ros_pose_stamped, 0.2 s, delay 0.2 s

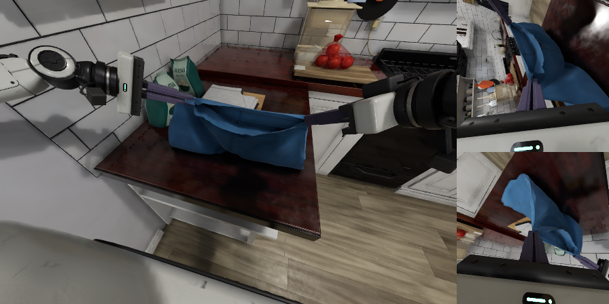R 494 -104 1098, 60 45 -66, -60 80 -2, 3. L 513 233 1094, 54 -71 -45, -39 25 -88, 3. Base. Head 14 49. Camera 146 19 1325, 64 16 -75, 25 -97 0
right_pose: {position: {x: 0.4937, y: -0.1042, z: 1.0978}, orientation: {x: -0.294, y: 0.862, z: 0.125, w: 0.393}}
right_gripper: {position: 0.0028}
left_pose: {position: {x: 0.5125, y: 0.2330, z: 1.0942}, orientation: {x: -0.335, y: 0.781, z: -0.511, w: 0.128}}
left_gripper: {position: 0.0033}
base: {forward: 0.0000, left: 0.0000, turn_left: 0.000}
head: {pan: 0.248, tilt: 0.848}

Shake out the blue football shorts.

right_pose: {position: {x: 0.4357, y: -0.0998, z: 1.0347}, orientation: {x: -0.358, y: 0.869, z: 0.121, w: 0.319}}
right_gripper: {position: 0.0033}
left_pose: {position: {x: 0.4526, y: 0.2363, z: 1.0317}, orientation: {x: -0.289, y: 0.819, z: -0.484, w: 0.105}}
left_gripper: {position: 0.0000}
head: {pan: 0.250, tilt: 0.846}
